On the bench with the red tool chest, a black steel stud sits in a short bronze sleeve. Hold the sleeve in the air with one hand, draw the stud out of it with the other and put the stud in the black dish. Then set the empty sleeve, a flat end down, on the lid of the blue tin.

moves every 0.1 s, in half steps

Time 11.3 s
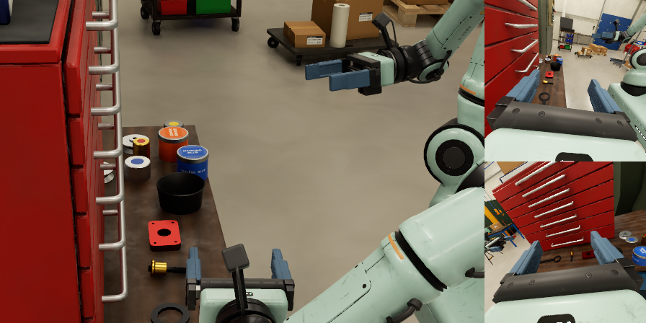C527 R542612555406507466468517593094e617549531 L505628433492507599600503508094e568578386

hold
R498504498500498498500
R495520493506494493500
R487546483514484483500e481500520
R482580471524472473500e468502534
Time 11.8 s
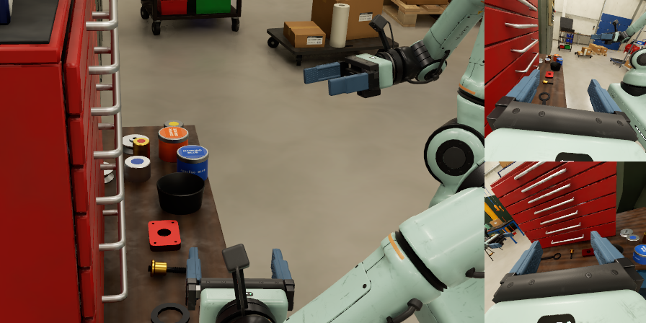C527 R541615553408512464465515593094e615549533 L505628433492507599600503508094e568578386

R480614461537458461500e449504546
R484646453553442456500e431508553
R492666453567426453500e412512555
R500680463581410456500e395518551
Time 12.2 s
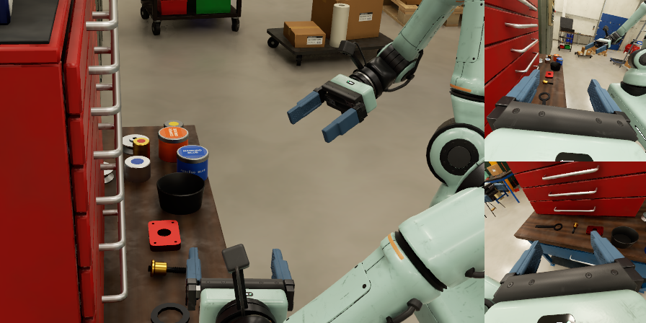C527 R538637546429544446440503580094e605551541 L505628433492507599600503508094e568578386

R500680482594394465500e381522540
R489672504603378477500
R463654521608366493500
R423630526606356511500
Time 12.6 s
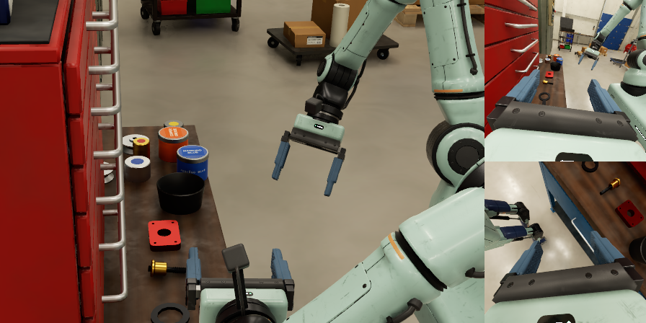C527 R537667545477585452403485519094e582555547 L505628433492507599600503508094e568578386

R380604515599352526500e364536464
R343576488588350538500e371536443
R320552451576354545500e387536426
R314530413563362550500
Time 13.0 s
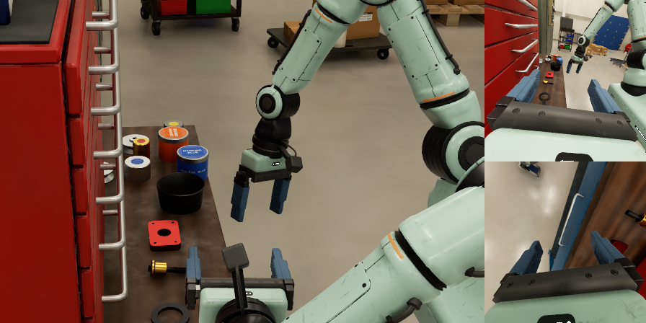C527 R513683545486599490432483429094e560561539 L505628433492507599600503508094e568578386

R329516383551376550500
R355504368537394547500
R389498371526414540500
R422494395516438530500
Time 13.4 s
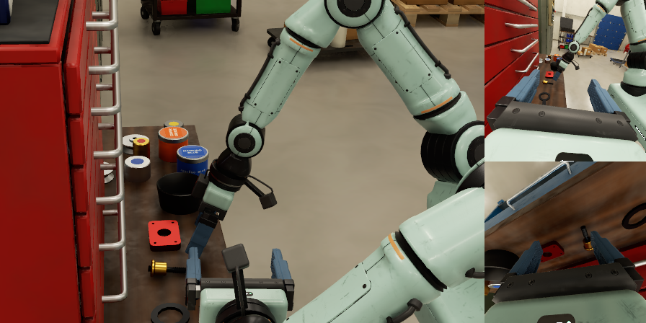C527 R487685524463593498495495400094e548567526 L505628433492507599600503508094e568578386

R456496431510462519500
R481496467504482509500
hold
hold
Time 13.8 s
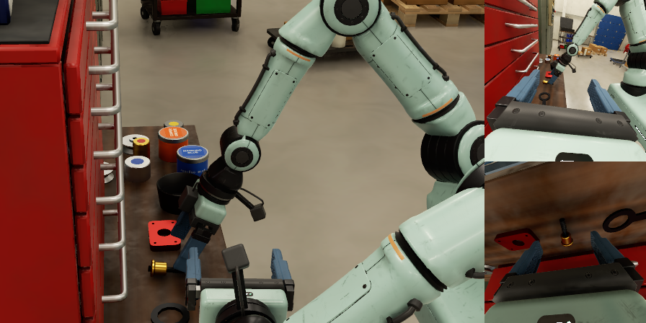C527 R481684515456590495513500401094e547568522 L505628433492507599600503508094e568578386

hold
hold
R500500500
hold
R500500502
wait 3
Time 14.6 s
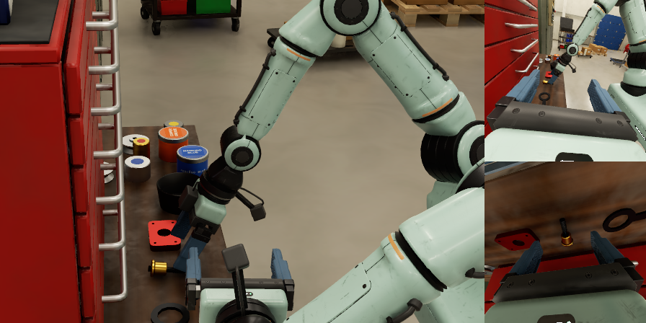C527 R481684515456590494513500401094e547568522 L505628433492507599600503508094e568578386

R494508499500500500460
R486518499500500500460
R474534498500500500468
R464544496
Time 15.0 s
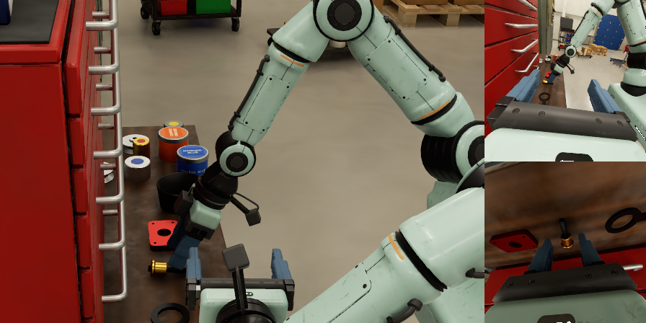C527 R478687515456590494513500401050e544570522 L505628433492507599600503508094e568578386

R462544496500502502500
R464538494
R474528496
R484520499
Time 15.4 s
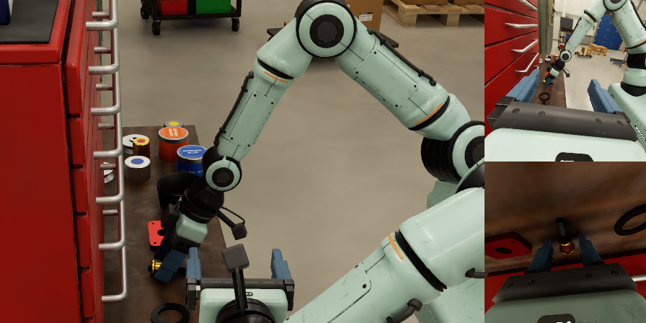C527 R473694515455589495512500401050e538577521 L505628433492507599600503508094e568578386

R492510500
hold
hold
hold
R500500500500500500460 L500500500500500500460
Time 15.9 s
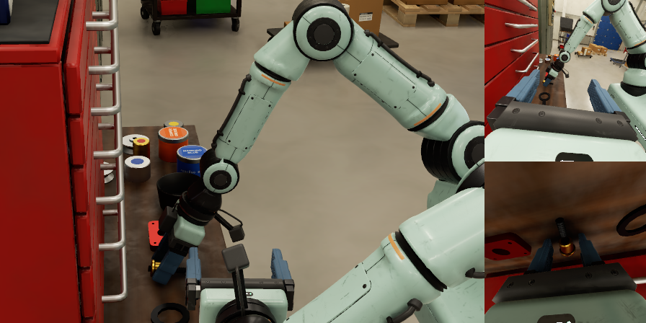C527 R472695515455589495512500401050e537578521 L505628433492507599600503508094e568578386

R498498498500500500460 L500500500500500500460
R498498498500500500462 L500500500500500500460
L500500500500500500473
R500494500500500498500
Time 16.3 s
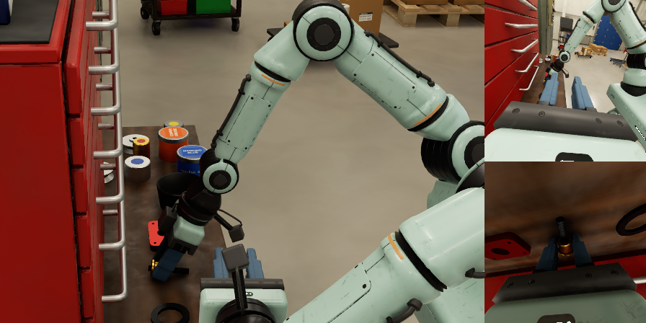C527 R472694514455589495512500401031e537578521 L505628433492507599600503508027e568578386

R500486500499500494500
R500474500497500487500
R500462500494500482500
R502442502491506477500 L499502506501498496500
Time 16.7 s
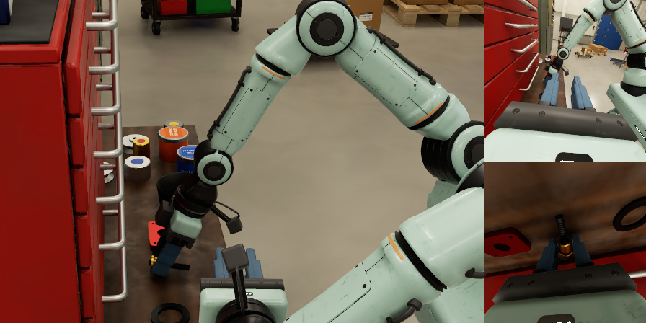C527 R472691514461592493512498401031e539576523 L505628433492507599600503508027e568578386

R503428503487512477500 L499506514502496492500
R505418503481522482500 L498510528505494485500
R507416506478532487500 L495516544509492475500
R507418508477540493500 L493522562512488466500
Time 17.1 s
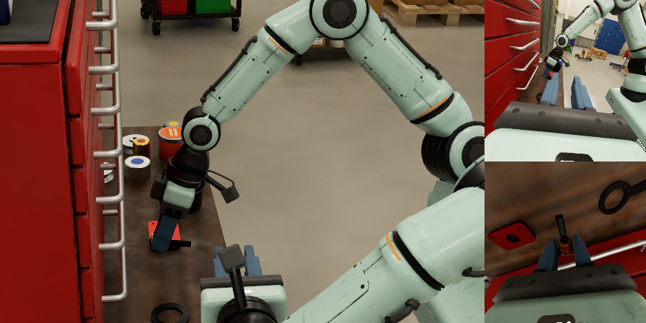C527 R473678515470595488500487401031e544571528 L504630437489505599599495511027e567578387

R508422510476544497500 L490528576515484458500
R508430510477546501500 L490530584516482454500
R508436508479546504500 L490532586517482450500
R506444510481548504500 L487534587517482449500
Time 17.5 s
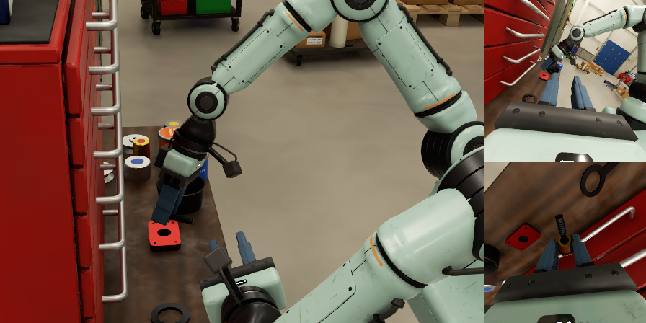C527 R474666517467593484474474407031e552565531 L503634451480500598593468519027e564579389

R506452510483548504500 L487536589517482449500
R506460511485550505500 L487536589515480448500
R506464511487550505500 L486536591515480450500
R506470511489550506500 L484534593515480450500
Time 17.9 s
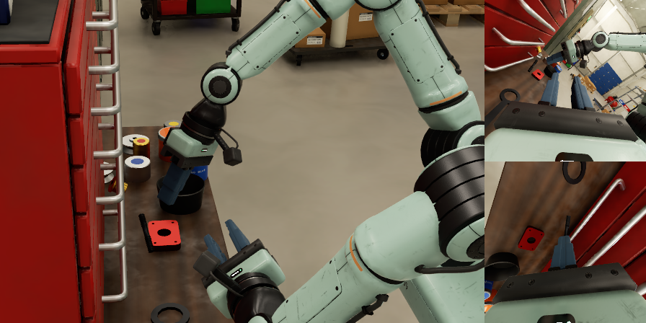C527 R475658518459590486449465421000e559560531 L500640466469498595576440523027e559582393

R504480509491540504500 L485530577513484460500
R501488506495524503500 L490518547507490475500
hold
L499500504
